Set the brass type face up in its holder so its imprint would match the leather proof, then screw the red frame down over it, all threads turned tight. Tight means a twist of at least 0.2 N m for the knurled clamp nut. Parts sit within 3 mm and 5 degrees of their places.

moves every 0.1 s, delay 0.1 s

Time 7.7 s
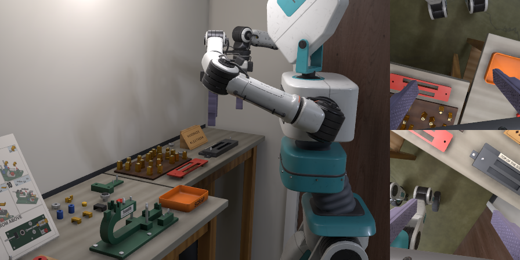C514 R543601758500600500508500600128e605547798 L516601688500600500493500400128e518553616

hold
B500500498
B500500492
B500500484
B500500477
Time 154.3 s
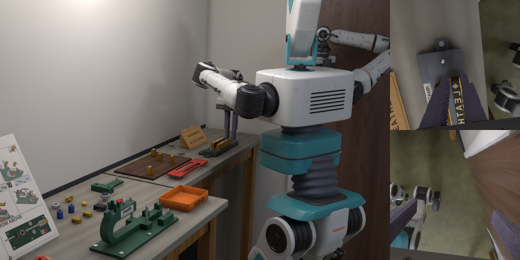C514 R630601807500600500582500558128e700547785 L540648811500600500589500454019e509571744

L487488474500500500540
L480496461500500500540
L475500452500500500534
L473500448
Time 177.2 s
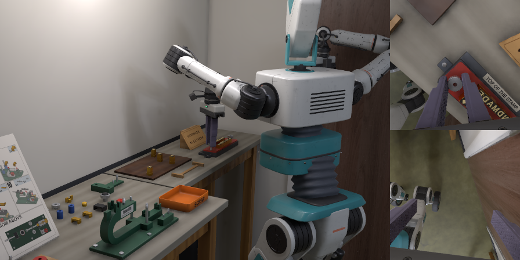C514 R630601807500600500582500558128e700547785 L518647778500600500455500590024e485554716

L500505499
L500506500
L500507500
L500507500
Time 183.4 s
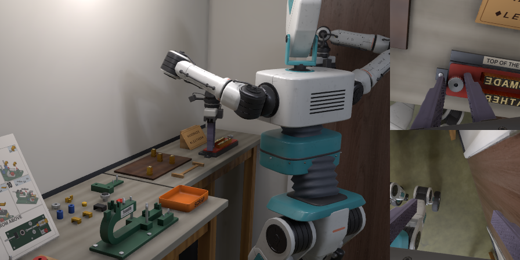C514 R630601807500600500582500558128e700547785 L518651777500600500505500600032e483558716

L500500500500467500500
L500500500500489500500
L500500500500498500500
hold
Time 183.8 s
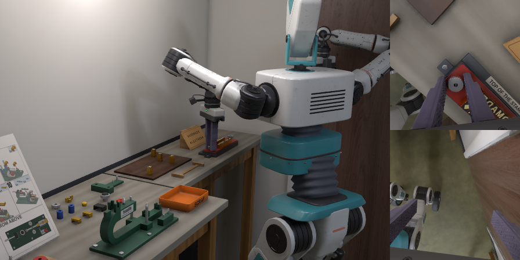C514 R630601807500600500582500558128e700547785 L518651777500600500456500590030e484556716

hold
hold
hold
L500500499500525500500
L500500499500550500500e497506499
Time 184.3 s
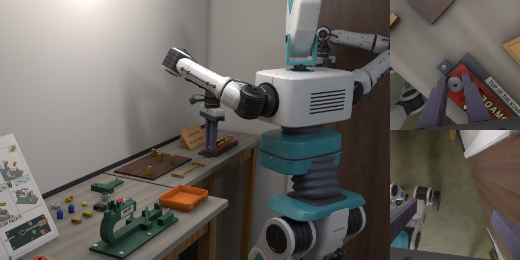C514 R630601807500600500582500558128e700547785 L518651778500600500460500592024e484556716

L500500499500557500500
L500500499500558500500
L500500499500559500500
L500500498500559500500
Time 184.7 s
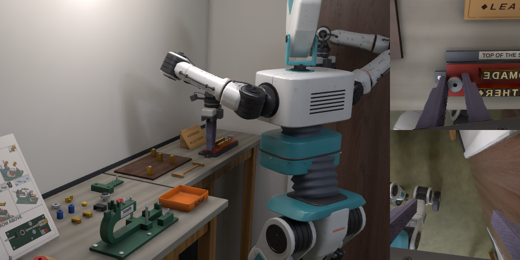C514 R630601807500600500582500558128e700547785 L518651778500600500544500590024e482559716

L500500498500558500500e497506499
L500500498500558500500
L500500498500559500500
L500500498499559500500
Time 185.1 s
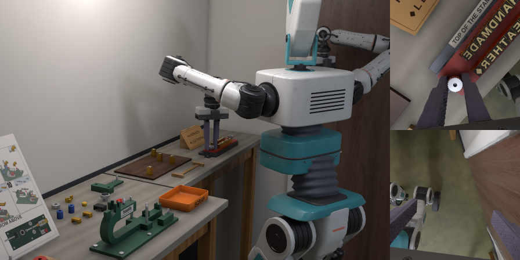C514 R630601807500600500582500558128e700547785 L518651778500600501594500534024e481563715

L499500497499558501500
L499500498500558500500e498504498
L499500498500559500500
L499500498499558501500
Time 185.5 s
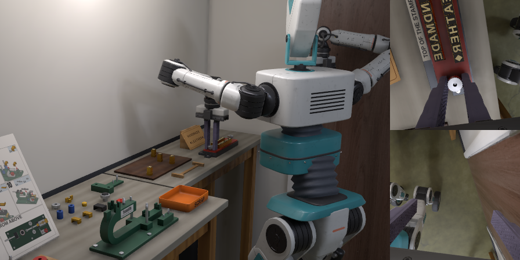C514 R630601807500600500582500558128e700547785 L518651778500600501579500439024e480566715

L499500498499558501500
L499500498500559500500
L498500498500559500500e499503499
L498500499500558501500
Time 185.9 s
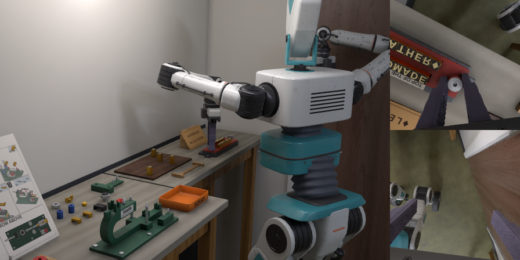C514 R630601807500600500582500558128e700547785 L518651778500600500514500401024e479569715

L498500499500558501500
L498500499500558501500
L499500499500558501500e500503501
L499500499500559501500
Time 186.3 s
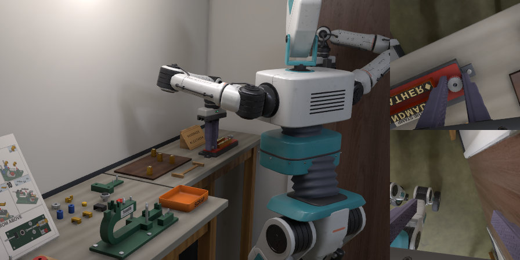C514 R630601807500600500582500558128e700547785 L518652778500600500425500434024e479570715

L499500499500559500500
L499500499500553500510
L499500499500533501508
hold
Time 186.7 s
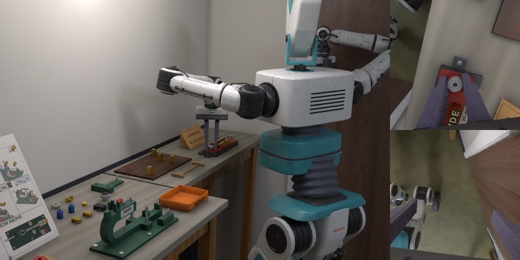C514 R630601807500600500582500558128e700547785 L518652777500600500400500510024e478572714

hold
L499500500499500500500
hold
L500500500500496500500e501497501
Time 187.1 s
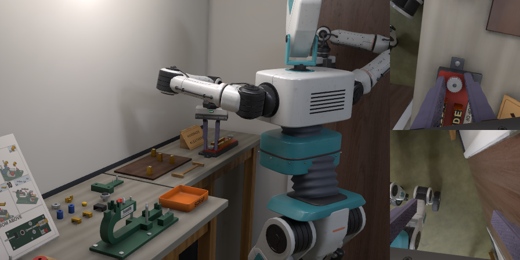C514 R630601806500600500582500558128e700547785 L518652777500600500401500514032e478573714

L500500500500475500500e500495499
L500500500500453500500
L500500500500444500500
L500500500500443500500
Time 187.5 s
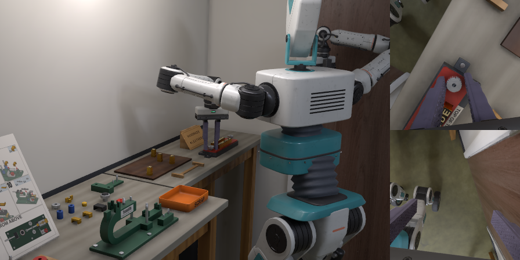C514 R630601807500600500582500558128e700547785 L518652777500600500406500467032e478571715

L500500500500443500500e502493501
L500500500500442500500
L500499500500442500500
L500500500500443500500
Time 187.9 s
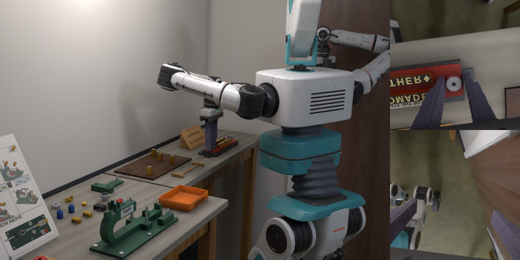C514 R630601807500600500582500558128e700547785 L518652777500600500466500406032e479569715

L500500500500443500500
L500500500500442500500e502493501
L500500500500442500500
L500499500500443500500
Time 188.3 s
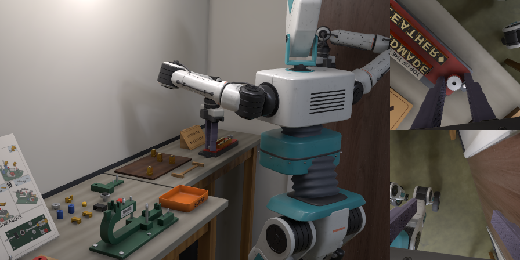C514 R630601807500600500582500558128e700547785 L518651777500600500552500414032e479567715

L500500500500443500500
L500500500500442500500e502492500
L500500500500442500500
L501500500500443500500
